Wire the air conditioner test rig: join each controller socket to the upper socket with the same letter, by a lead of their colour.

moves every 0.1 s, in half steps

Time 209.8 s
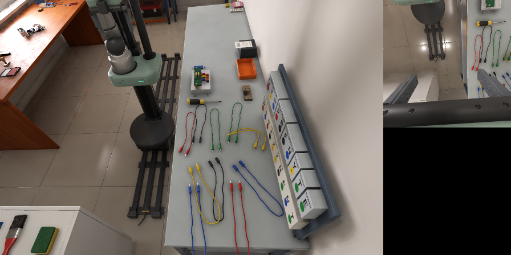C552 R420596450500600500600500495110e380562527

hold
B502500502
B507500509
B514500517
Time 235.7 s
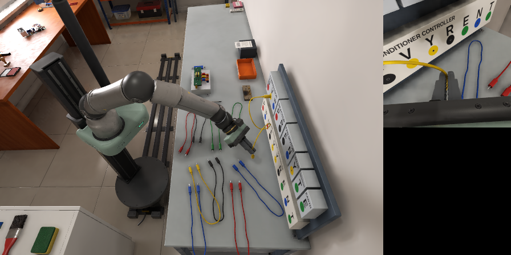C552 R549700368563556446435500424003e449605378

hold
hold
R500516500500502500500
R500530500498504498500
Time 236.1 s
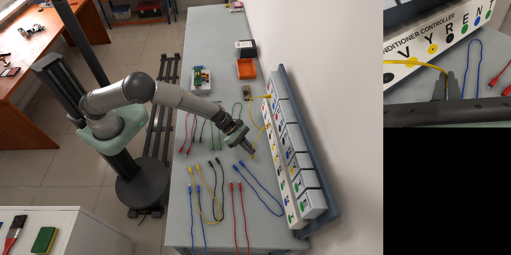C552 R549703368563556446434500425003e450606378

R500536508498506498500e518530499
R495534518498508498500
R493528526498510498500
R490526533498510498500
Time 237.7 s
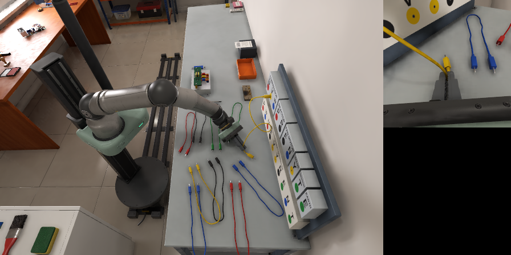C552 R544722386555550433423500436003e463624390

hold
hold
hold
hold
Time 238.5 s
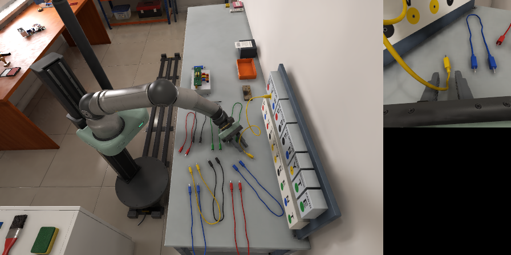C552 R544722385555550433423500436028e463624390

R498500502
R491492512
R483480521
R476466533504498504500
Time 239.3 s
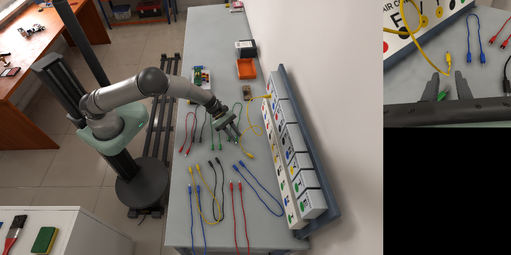C552 R536710395555557439425500434028e458612390

hold
hold
hold
hold
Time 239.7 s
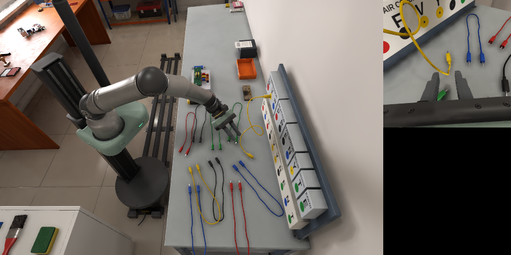C552 R536710395554557439425500434028e457611390

R503520484500494500503
R508540468500488500500
R518548463
R528542468
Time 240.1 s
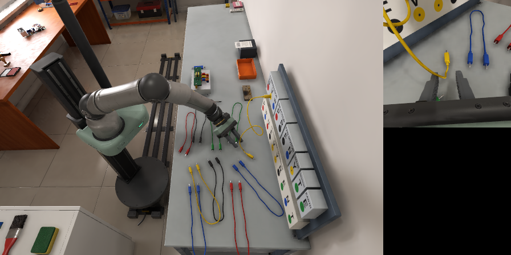C552 R539718389557557442429500430031e458615387

R534532466
R536522462500500500497e507530482
R530512468e505524482
R521506477
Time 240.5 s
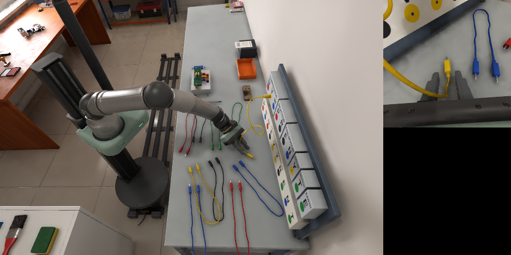C552 R546722382557557441428500430028e461622384

R511502489
hold
hold
hold
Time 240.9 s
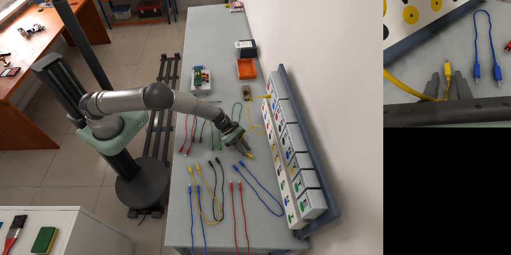C552 R547723381557557441429500430028e461622383

hold
R502500498500498500497
R511504489500496500500
R517508479500496500500
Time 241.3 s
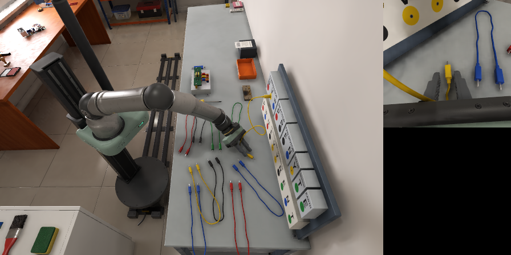C552 R548723379558557442430500429025e461623383

R515508481
R511506489
R506504494
hold
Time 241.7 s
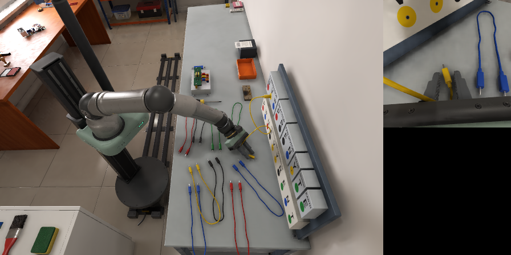C552 R550724377559557443430500428025e461625382

hold
R500500500500500500475
hold
hold
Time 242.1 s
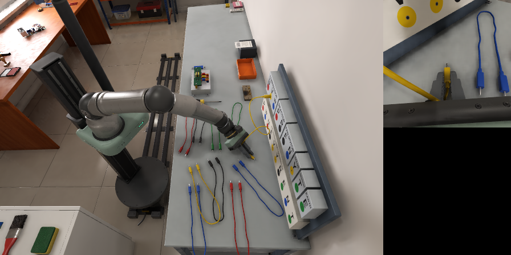C552 R550724377559557443430500428011e461625382

hold
hold
hold
hold
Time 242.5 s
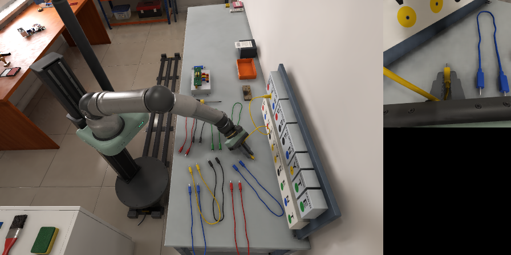C552 R550724377559557443430500428011e461625382

R490480501
R480456501500496502500
R472438500496484506500
R468436500489472509500e455428483
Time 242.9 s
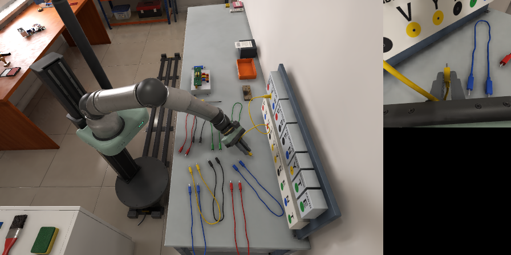C552 R547716377561558445434498425011e457616381

R474442501485462511500
R482456499483458511500
R494468498481458509500
R504474498482458507500
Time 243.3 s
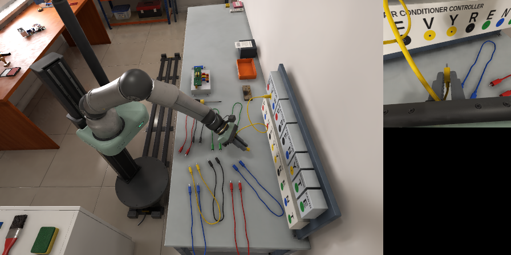C552 R543706377571556458461483410011e448603378

R516482497480456507500
R530488498480458505500
R556494497484466503500
R574500496490474501500
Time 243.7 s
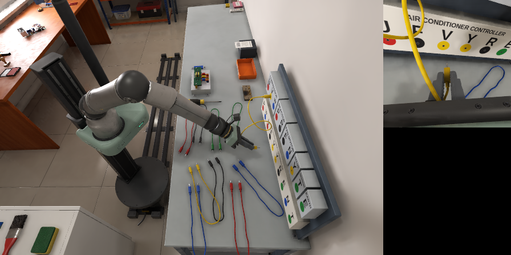C552 R552703376580554474492467406011e446603376

R568502496494484500500
R548502497
R524502499
hold
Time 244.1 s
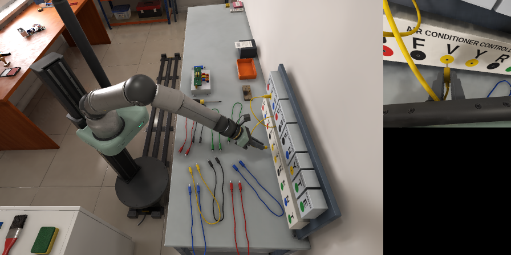C552 R561704376581554477497466406011e450608377

hold
R500500500
R502500500
R504500498
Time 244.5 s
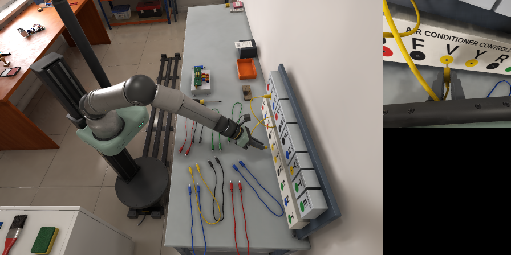C552 R561703376581554477496466406011e450608377

R508500498
R510500499
R512500499
R512500499
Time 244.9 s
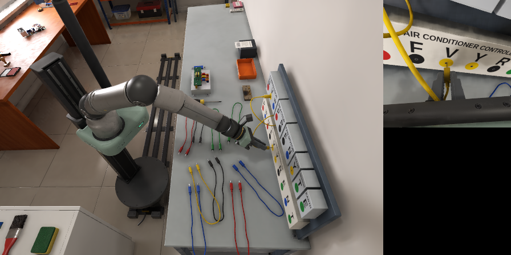C552 R564703375581554477496466406011e451609377

R512500501
R512498501
R512498499
R514498499
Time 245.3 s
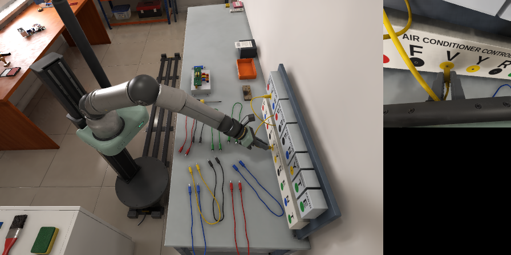C552 R565704376581554477496466406011e452610379

R516498499
R516498499
R520498497
R520498497
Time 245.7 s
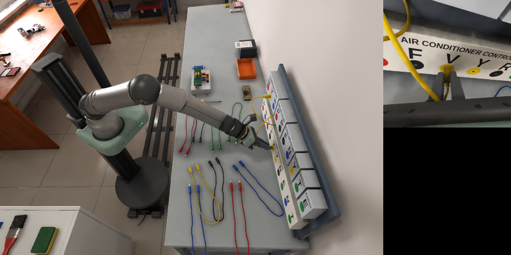C552 R567704375581555477497466406011e453610380

R516498499
hold
hold
R508500498
R502500500500500498514
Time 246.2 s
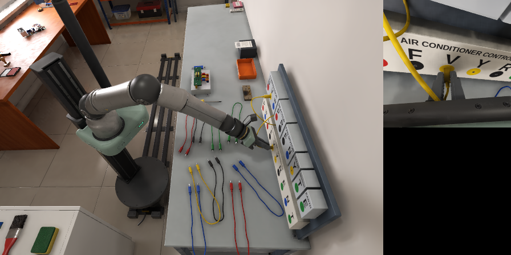C552 R567704375581555477497466406011e453610380

R500500500
hold
hold
R500500500
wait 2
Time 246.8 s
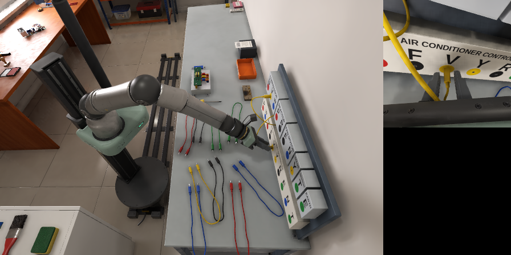C552 R567703375581554477496466406025e453611379

R490494503
R478484507
R461472512e472466490
R447464515
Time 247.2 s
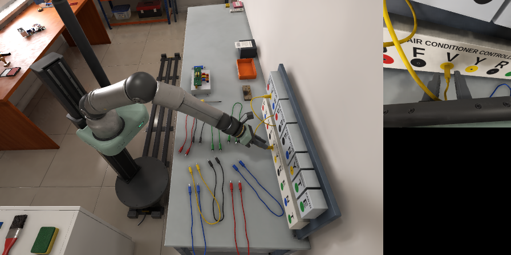C552 R562700377581554477496466406025e450606378

R435456516
R427456518500500500508
R411466511
R398478498
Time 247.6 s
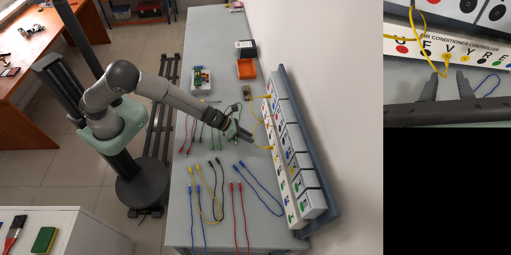C552 R545691380581554477496466406033e439593378

R391486488504494508500
R389490476507486516500e408452461
R400494458507478524500e399468440
R419498443508474529500e407482441
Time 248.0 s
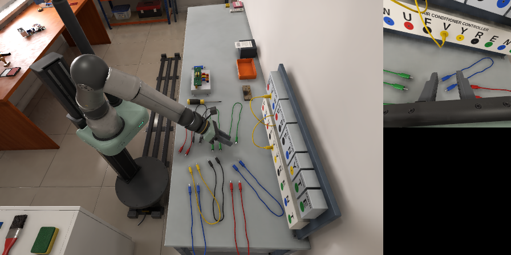C552 R525689376578561484505469405033e420583370

R446504433508468529500e430494454
R466508424509464527500e462504468
R485514417509460523500e494518472
R501514416511456515500e520532469
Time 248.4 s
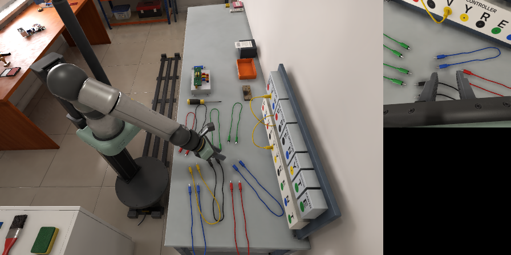C552 R514690359563577509538479410033e410584361

R515518415514456507500e536552458
R523522415518456501500e549574449
R526528421522456495500e559594445
R530530430527458491500e567612448
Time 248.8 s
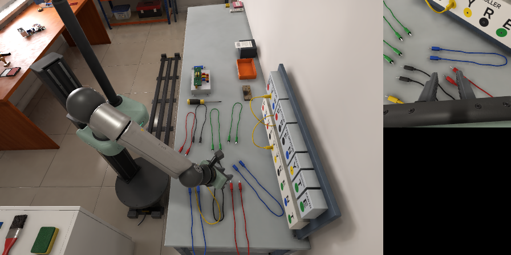C552 R517694342555576535564489424033e421599351

R527530441527462491500e567624456
R525532451525466491500e558636461
R518534461523472491500e552638473
R512536471518480493500e541624484
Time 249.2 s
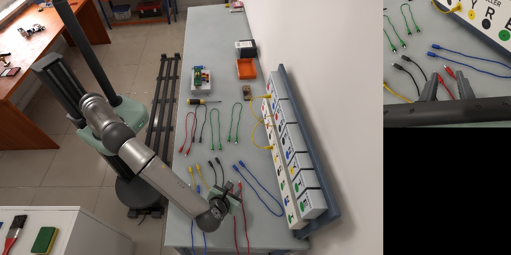C552 R523703329544562565584498445033e434629343

R505528484512488497500
R502512494
hold
hold
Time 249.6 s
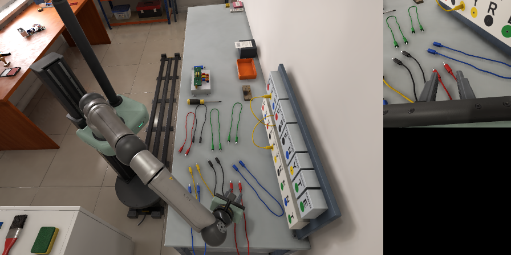C552 R524706327541557571587500450033e437641342

R500500498
R505504510
R516512531
R527522548500498500500
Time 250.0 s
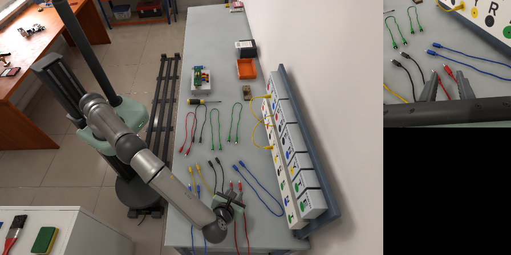C552 R526708330541557571586500450033e438639343

R531534552500496500500
R527544548
R524554541
R518552529
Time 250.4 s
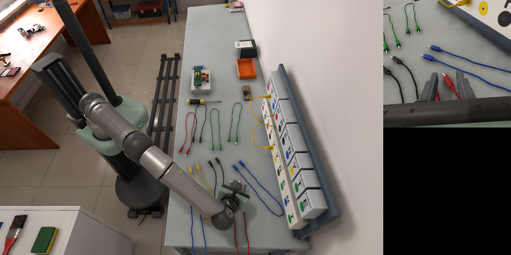C552 R532717340540557572587500451033e443643347

R509544515
R502528504
R500518500
R500508500
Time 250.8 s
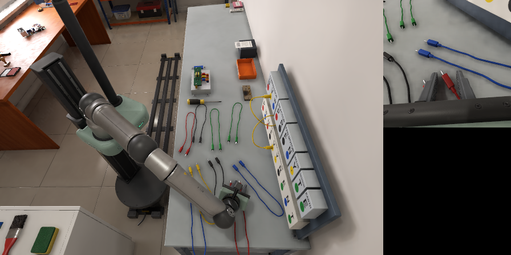C552 R533724342540557572587500451033e445648347

hold
R500500500500500500467
hold
hold
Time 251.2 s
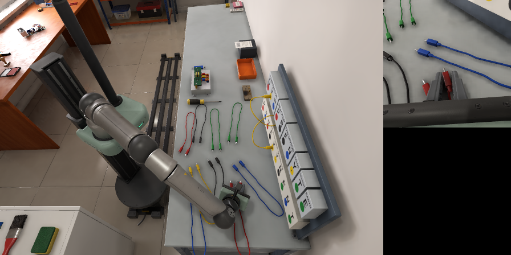C552 R533724342540557572587500451016e445649347

hold
hold
hold
R496476504
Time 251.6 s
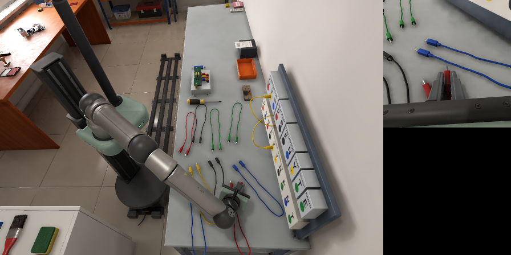C552 R533724342540557572587500451011e445649347

R491448512500502500500
R482422527504510504500e470394498
R473414545507520510500e460368506
R469414560509528515500e453362517
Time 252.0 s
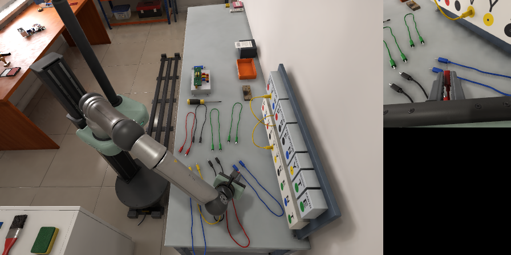C552 R529707350545557569581506442011e439627348

R466426568513532517500e452374529
R466436572515534517500e452388535
R468440574517536517500e452400539
R470446578519538515500e453412543
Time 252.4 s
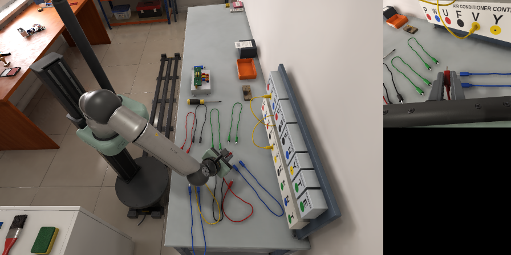C552 R521693366556556561560523424011e428602355

R475452581519538513500
R481460581521538513500
R489466584523538511500
R501474582524540509500
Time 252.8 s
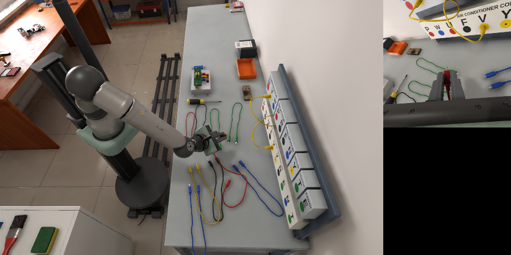C552 R518684384568552551533541415011e420587364

R513482581524542507500
R534494576524540505500
R552508569524538503500
R573526556522534503500
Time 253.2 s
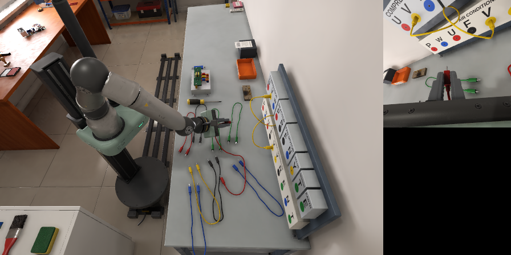C552 R527684400579547538506557418011e422585370

R590538541516530501500
R601548526510518499500
R605552514504508498500
R608556502
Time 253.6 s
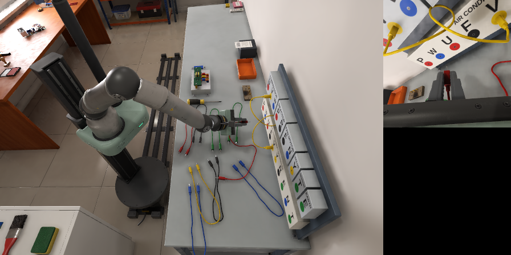C552 R548695406583545533497562422011e440597374

R602554498
R581542493
R553526489e527550491
R527512491e512526493
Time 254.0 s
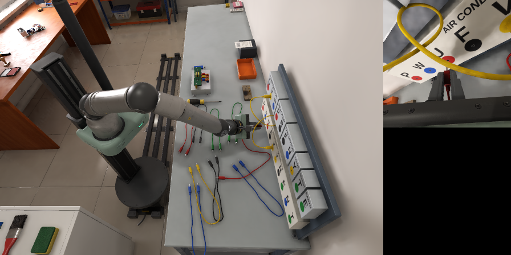C552 R563704405583545532497562422011e451613373

Re504506498
hold
hold
hold
R504498498
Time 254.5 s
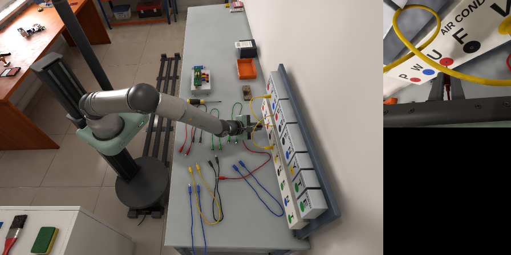C552 R564704405583545532497562421011e452614373

R510498499
R512500499
R512500499
R510500499
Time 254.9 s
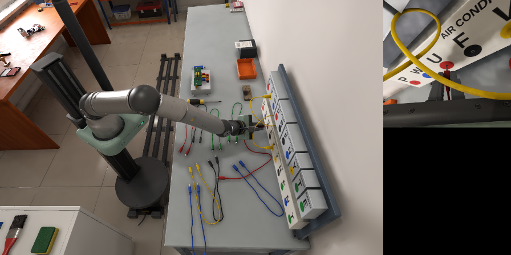C552 R566703405583545532497562421011e452615372

R510500499
R512500499500502500500
R514498499
R514498499e502512494
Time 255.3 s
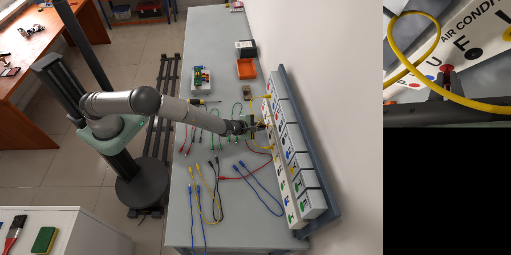C552 R568704405583546532496562421011e453616373

R516498497e502514492
R518498497
R520498497
R522498497
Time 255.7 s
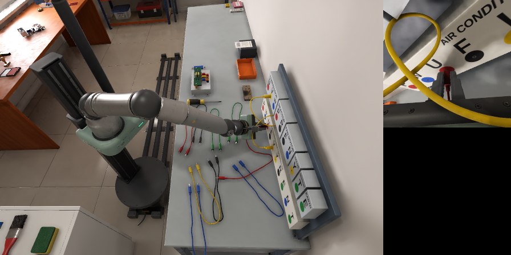C552 R569704405583546532496562421011e453619371

hold
hold
R508498498
R502498498500502498514
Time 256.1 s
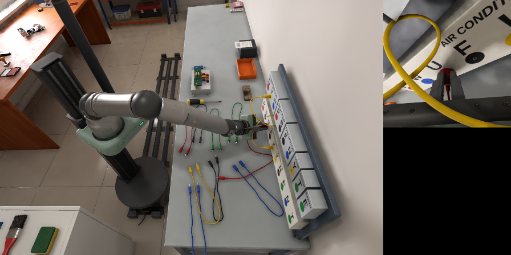C552 R570704405583546532496562421011e453619371

hold
R500500500
hold
hold
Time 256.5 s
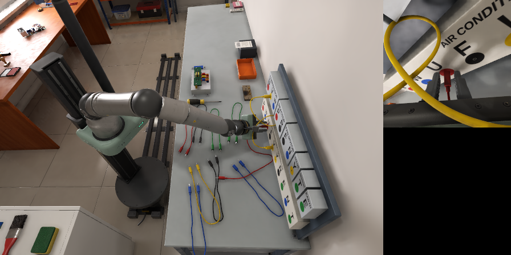C552 R570703404583545532496562422025e453618371

hold
R490496495
R476488491
R461478486
